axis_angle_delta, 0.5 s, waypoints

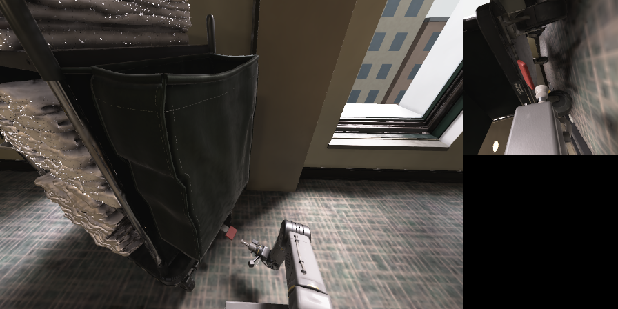R 522 119 135, 49 87 -10, -5 -8 -100, 40. Base. Camera 28 156 1102, 82 3 -57, 4 -100 0

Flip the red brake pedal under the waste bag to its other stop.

position: 4.2 7.6 -2.2; rotation: -1.00 -0.04 0.00 0.5
base: 0.0 0.0 0.0
